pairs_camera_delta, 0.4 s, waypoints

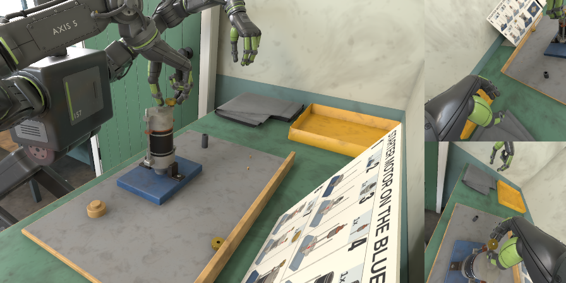R -96 -96 661, -6 89 46, 81 -23 55, 28, tips 14 25 124, 24 68 125, 7 68 125, -10 41 64, -22 40 57. L 90 -260 928, -5 89 46, -56 -41 72, 33, tips 15 -23 125, 24 -70 125, 6 -71 125, -10 -40 66, -22 -39 59. Base. Camera 427, 5 -89 -46

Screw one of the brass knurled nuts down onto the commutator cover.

R: position x=+1 y=+2 z=-1 rotation rx=+2.2 ry=-40.9 rz=-21.4 grip=+1 thumb thumb_x=+0 thumb_y=+1 thumb_z=+0 index index_x=+0 index_y=+0 index_z=+0 middle middle_x=+0 middle_y=+0 middle_z=+0 ring ring_x=+0 ring_y=-1 ring_z=+1 little little_x=+1 little_y=+0 little_z=+2 | L: position x=+0 y=+0 z=+0 grip=-1 thumb thumb_x=+0 thumb_y=+0 thumb_z=+0 index index_x=+0 index_y=+0 index_z=+0 middle middle_x=+0 middle_y=+0 middle_z=+0 ring ring_x=+0 ring_y=-1 ring_z=-1 little little_x=+0 little_y=+0 little_z=-1
